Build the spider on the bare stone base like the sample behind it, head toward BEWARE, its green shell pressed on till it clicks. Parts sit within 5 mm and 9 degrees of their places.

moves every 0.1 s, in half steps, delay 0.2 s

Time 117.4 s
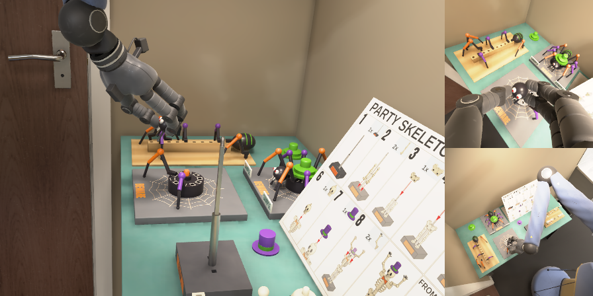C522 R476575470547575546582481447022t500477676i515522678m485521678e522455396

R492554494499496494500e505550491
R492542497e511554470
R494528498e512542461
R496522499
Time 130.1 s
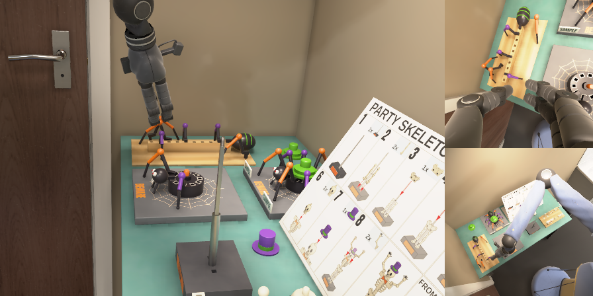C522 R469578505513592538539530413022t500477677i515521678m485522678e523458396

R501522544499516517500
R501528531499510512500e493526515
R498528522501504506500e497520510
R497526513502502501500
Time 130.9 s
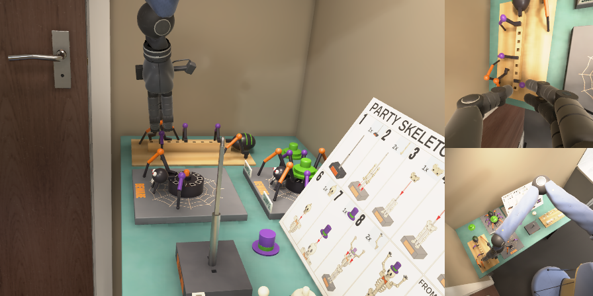C522 R469589519503594535520534408022t500477677i515521678m485522678e520467402

hold
R497500500
hold
hold
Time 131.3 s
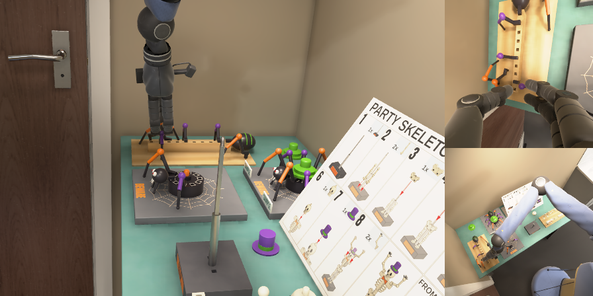C522 R469590519503594535520534408022t500477677i515521678m485522678e520468403

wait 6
R498498499
R500498500
hold
hold
hold
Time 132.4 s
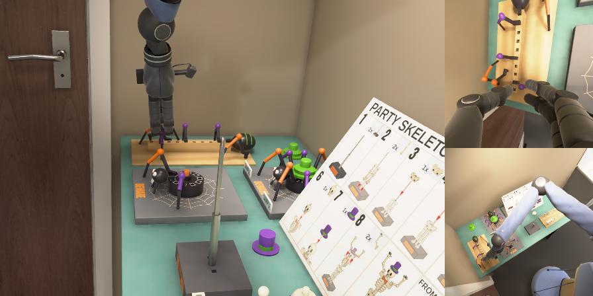C522 R470590519503594535520534408022t500477677i515521678m485522678e520468403

R497504500
R499510504500502500500
R499516507
R498518509
R497514508
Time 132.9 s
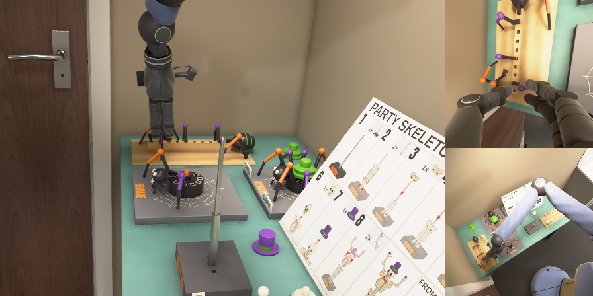C522 R470592520503594535519534408022t500477677i515521678m485522678e520469403

R496508505
hold
hold
hold
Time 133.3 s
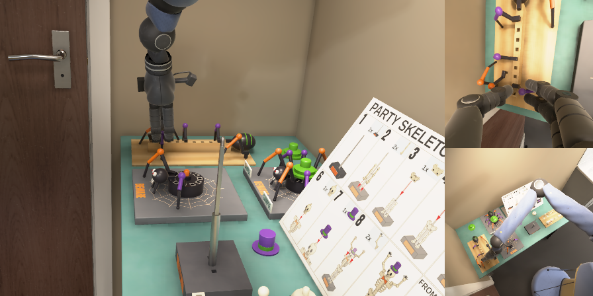C522 R470596521503594535519534408022t500477677i515521678m485522678e519472405

Rt500505500i500494500m500495500
hold
Rt500506500i500494500m500495500
Rt500505500i500494500m500495500
Rt500505500i500494500m500495500
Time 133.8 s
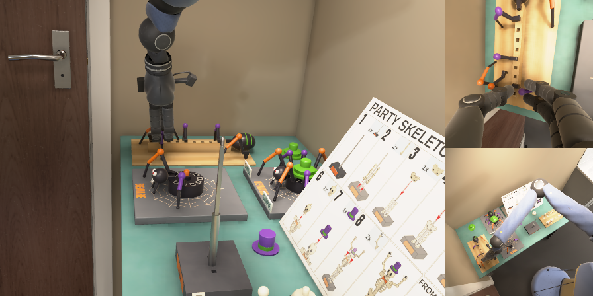C522 R470596521503594535519534408015t500480677i515518679m485518678e519472405

Rt500505500i500494500m500495500
Rt500505500i500494500m500495500
Rt500501500m500495500
Ri500496499m500494499
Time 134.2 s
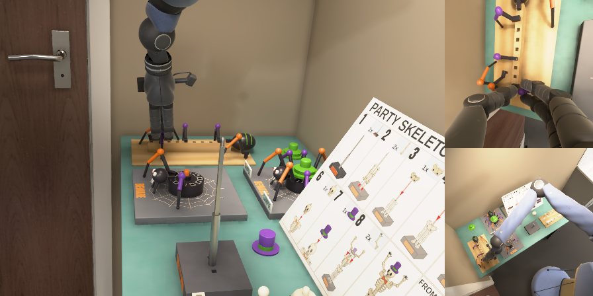C522 R470596521503594535519534408004t500486677i515511679m485513678e519472405

Rt500503499m500498499
hold
hold
R497494500i500498499
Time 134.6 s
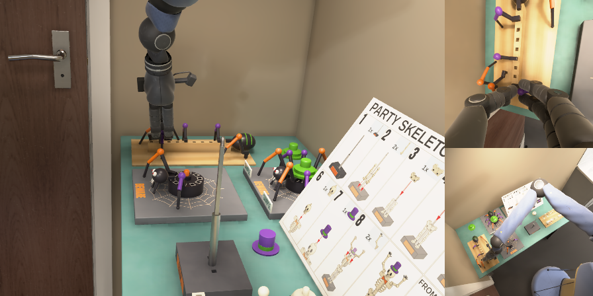C522 R470596521503594535519534408001t500486677i515509679m485510679e519472405

R498488499
R498484499
R497480500
R497476500
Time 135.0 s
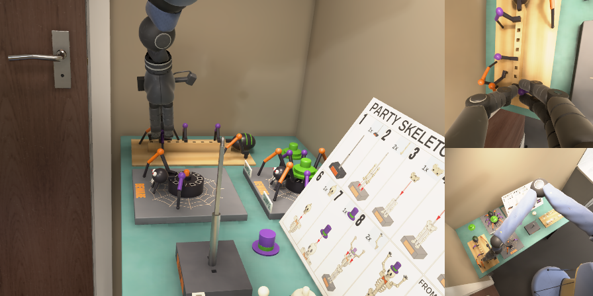C522 R470595521503594535519534408000t500487677i515509679m485512679e519471405

R497472500
R496472499
R497474498
R498478499
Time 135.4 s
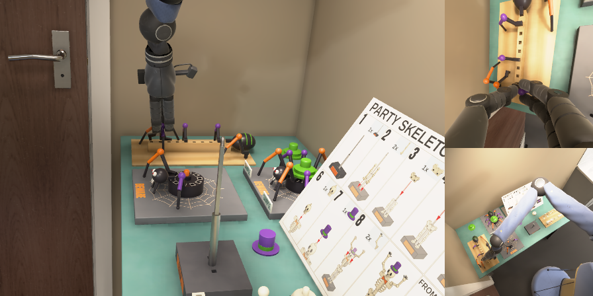C522 R470590521503593535519534408000t500488677i515509679m485512679e519469404

R499484502
R497490500
R497494500
hold
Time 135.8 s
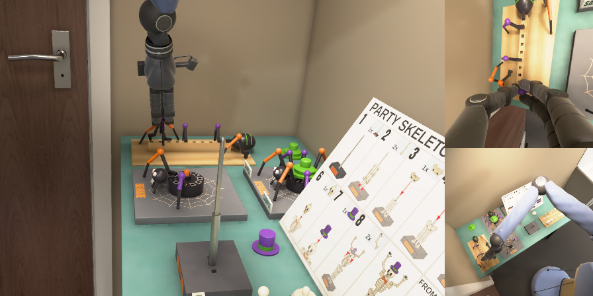C522 R470586521503594535519534408000t500488677i515509679m485512679e520466403

hold
R498490496
R502482491
R508478473e512486471
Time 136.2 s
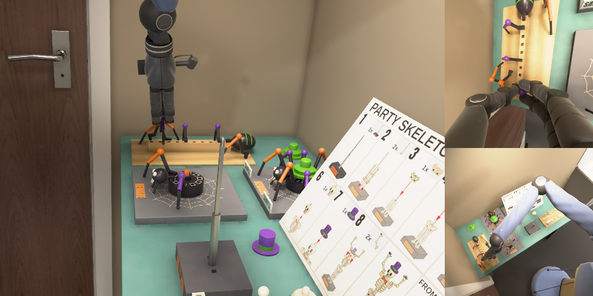C522 R470586521503594535519534408000t500488677i515509679m485512679e520466403

R516478454e520486452
R525480433500494500500e529488427
R532484416499490502500e531490408
R537482410499488502500e530490397
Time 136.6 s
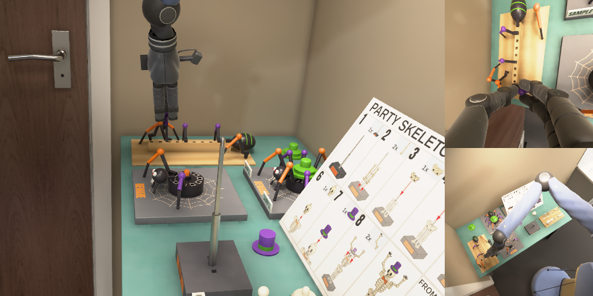C522 R473581513503593536520534408000t500488677i515509679m485512679e522463397

R536486409499486502500e527494394
R536488409499484502500e521494392
R537486410499484502500e517494391
R537484410499486502500e511494389
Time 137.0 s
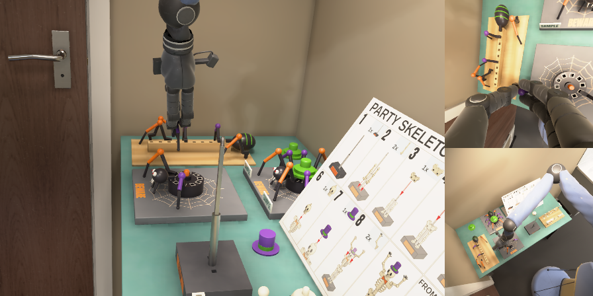C522 R482579493499594535529534410000t500488677i515509679m485512679e528460375

R537486410499486502500e505496390
R535492413499486502500e501502392
R530500419499486502500e497504406
R526510437500490503500e495504425
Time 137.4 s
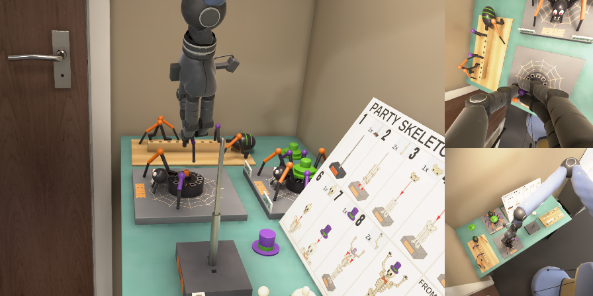C522 R490576473494594535538534414000t500488677i515509679m485512679e531458350

R518524451499494502500
R512530469500496500500
R505532484
R501528493
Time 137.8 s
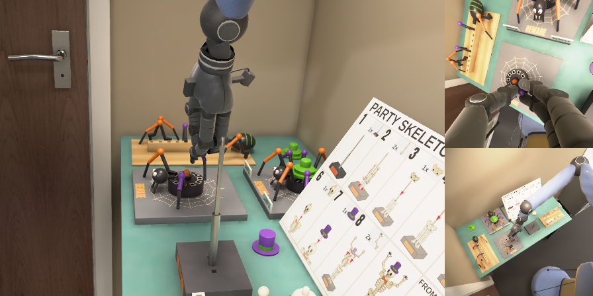C522 R496580460490593534544535417000t500488677i515509679m485512679e530460333

R498520499
R496514499
R496508499
R498504499
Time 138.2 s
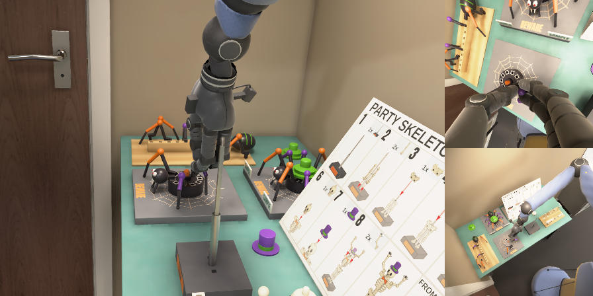C522 R497586458490593534544535417000t500488677i515509679m485512679e530463332

R498502499
R497500500
hold
hold
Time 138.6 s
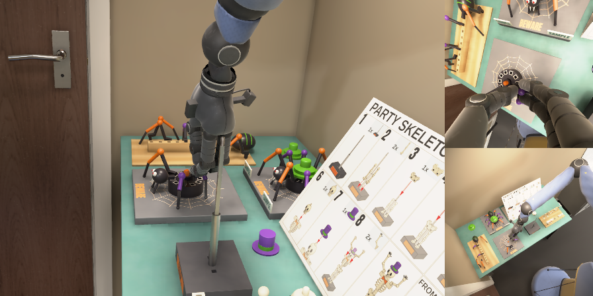C522 R497588458490593534544535417000t500488677i515509679m485512679e530464332

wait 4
R498502499
R498508499
R497506498
R497504498
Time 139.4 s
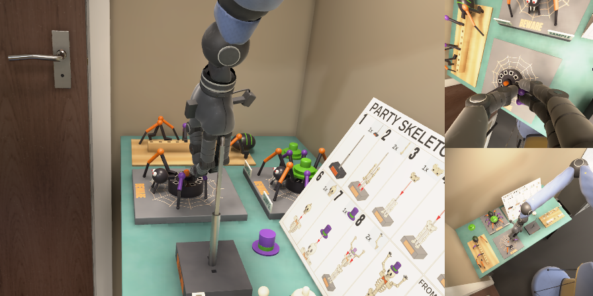C522 R497588458490593534544535417000t500488677i515509679m485512679e530464332

R497502500
R497502500
R497502500
R497502500
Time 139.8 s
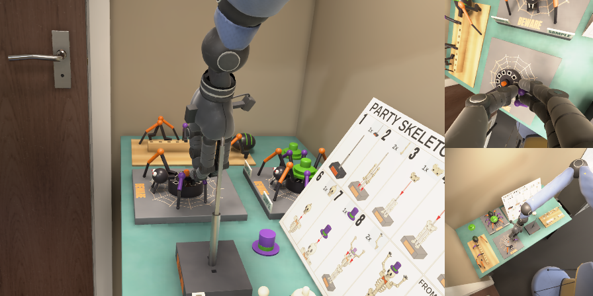C522 R497590458490593534544535417000t500488677i515509679m485512679e530465332

hold
hold
hold
R497500500
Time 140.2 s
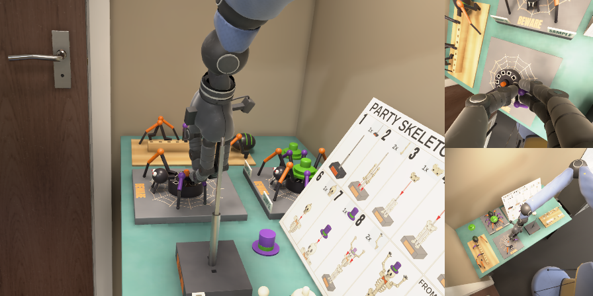C522 R497591458490593534544535417000t500488677i515509679m485512679e530465333

R497504500
R497506500
R497506500
R497504500
R497502500
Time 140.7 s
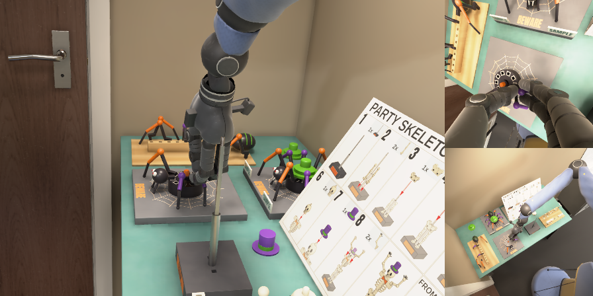C522 R497592458490593534544535417000t500488677i515509679m485512679e530466333

hold
hold
Rt500502499i500498499m500499499
Rt500499499i500502499m500502499
Rt500494499i500508499m500506499
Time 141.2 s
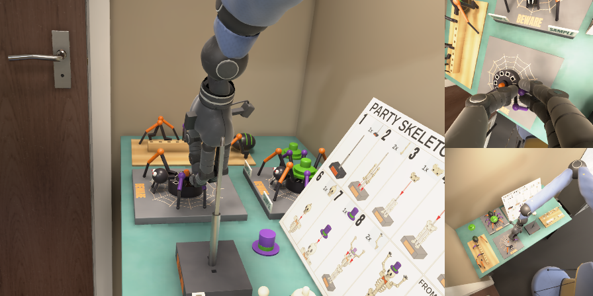C522 R497593458490593534544535417000t500488677i515509679m485511678e530466333

Rt500490500i500512500m500509500
R496498499t500491500i500512500m500509500
hold
Ri500503500
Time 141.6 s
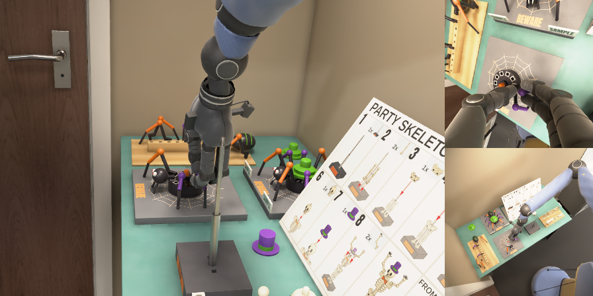C522 R497593458490593534544535417011t500483676i515515678m485516678e530467333

hold
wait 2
R498496499
R500488497
R501478496e499484494
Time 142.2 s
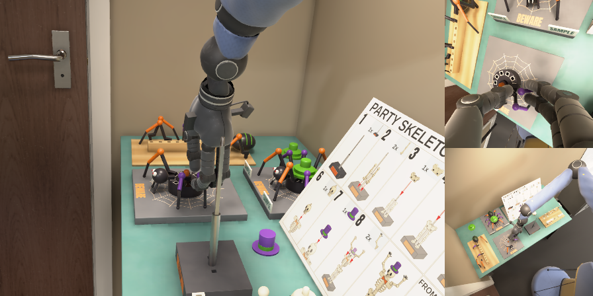C522 R497594458490593534544535417023t500477676i515522678m485522678e530467333

R503468502e500484497
R509464515497504500500e502490504
R512470530496512502500m500499500e503490525
R514476547496522502500
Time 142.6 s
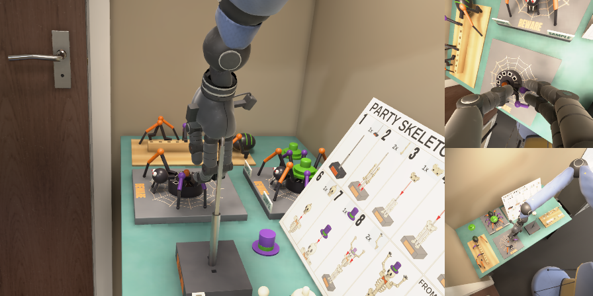C522 R498589458490593534543535417023t500477676i515522678m485522678e530464332

R513484551495530503500
R511490547495534503500
R510492546498534503500
R510492546498534503500
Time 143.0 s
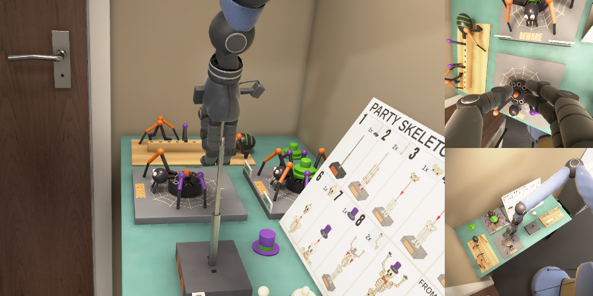C522 R502585468494594532526533409022t500477676i515522678m485521678e530462341

R510494546496536502500
R509494547496536502500e500500556
R510494546499534502500
R510494546499536502500
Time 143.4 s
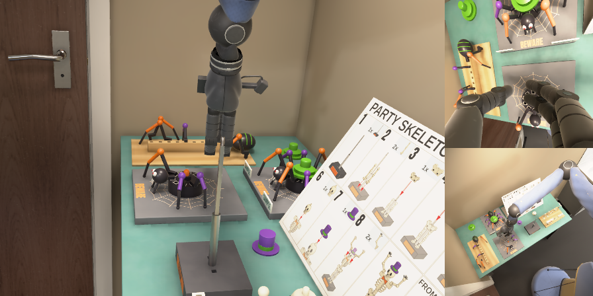C522 R505584479500595531500531405022t500477676i515522678m485521678e531463352

R508494545499536502500
R511494544499534502500
R510494546502534501500e495500549
R510494546502536501500e492502549
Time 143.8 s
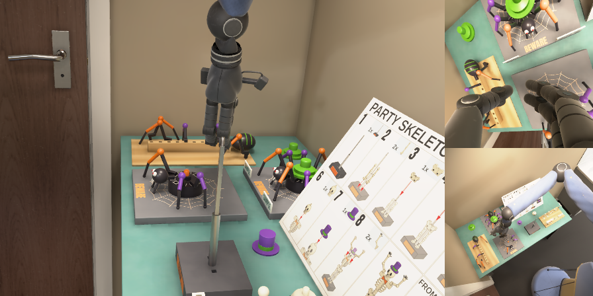C522 R508583489506595529473530408022t500477676i515522678m485521678e530463364

R510492546502536501500
R510490549502536501500
R510500543502534501500
R511494547504534501500
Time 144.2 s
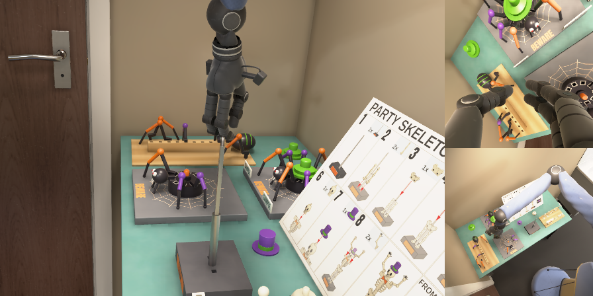C522 R511582499511595528449530419022t500477676i515522678m485521678e528463375

R511496544503534500500
R510498543503532500500
R508500545504528501500
R511506541503524500500e487512543
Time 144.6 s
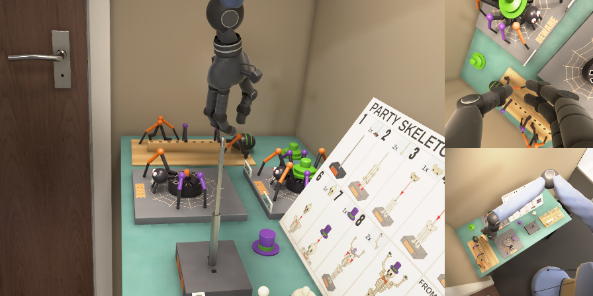C522 R514582510517595526429530436022t500477676i515522678m485521678e526466386

R512510537503516500500e486508540
R510514533501508498500e488516531
R507516521501504498500e491518521
R503516510
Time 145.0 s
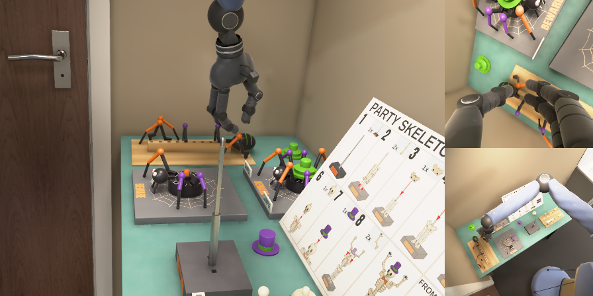C522 R517584519520595525420531449022t500477676i515522678m485521678e523468396

R502510504
R500506503
R499506502
R497504500
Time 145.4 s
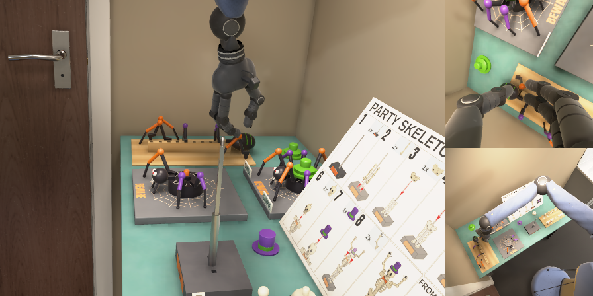C522 R518588521521595525419531450022t500477676i515522678m485521678e521470399

R497500500
hold
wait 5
R499502502
R498510503
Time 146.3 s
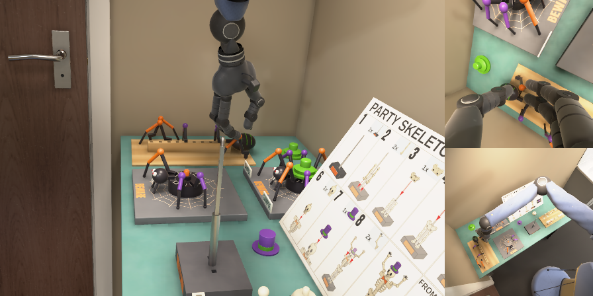C522 R519589521521594525420531450022t500477676i515522678m485521678e521471399

R499516504
R501516506
R501512506
R498506503
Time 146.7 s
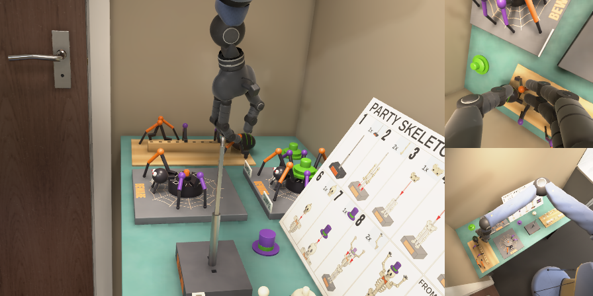C522 R519593522521595525420531449022t500477676i515522678m485521678e521473400

R497500500
hold
hold
hold
Rt500505500i500495500m500496500
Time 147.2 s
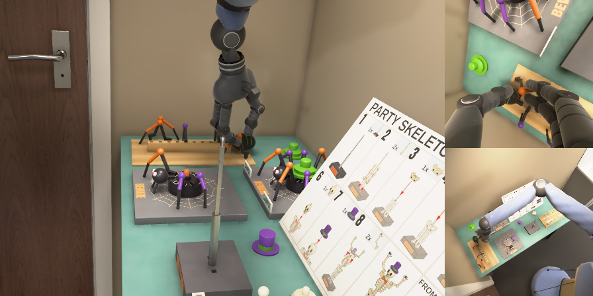C522 R519594523521594525420531450022t500477676i515522678m485521678e520474401

hold
Rt500505500i500495500
Rt500505500i500495500m500496500
Rt500505500i500495500m500496501
Rt500505500i500495500
